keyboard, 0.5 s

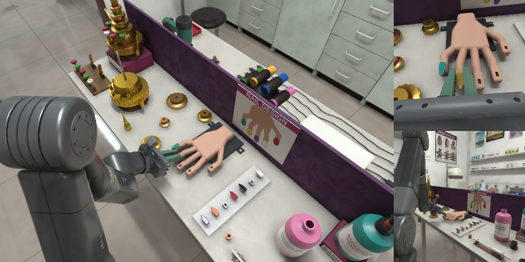R -93 738 450, 63 57 52, 64 0 -77, 12. Base. Camera 792, -2 80 60, 100 3 0

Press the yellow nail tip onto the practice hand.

> z12
